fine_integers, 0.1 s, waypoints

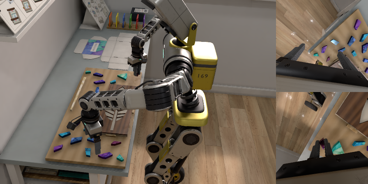R 243 -301 67, 0 0 -100, 74 67 -1, 16. L 386 379 172, 0 1 -100, 50 -87 -1, 110. Base. Camera 180 1257 1097, 3 -80 -60, -100 -6 3
24337,-30113,6722,-12753,-28675,67,1560,38604,37868,17183,-30275,-8132,12,11000,0,0,0

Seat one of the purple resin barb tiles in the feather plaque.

27888,-17851,8168,-11575,-29177,60,1418,38625,37877,17167,-30276,-8132,18,11000,-26,6,6
